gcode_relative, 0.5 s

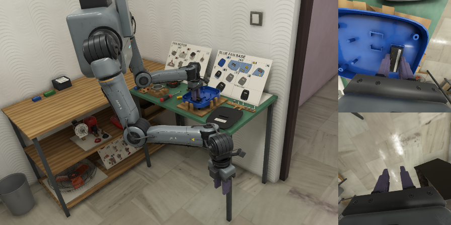R 433 -445 123, 0 0 -100, 58 -82 0, 32. L 400 402 74, 0 0 -100, -72 -69 0, 27. Base. Camera 321 -1218 933, -6 86 -51, 99 0 -11

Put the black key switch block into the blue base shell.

T2 G91 G1 X1.3 Y0.6 Z-0.2 A0.1 B0.0 C0.5 S0.2
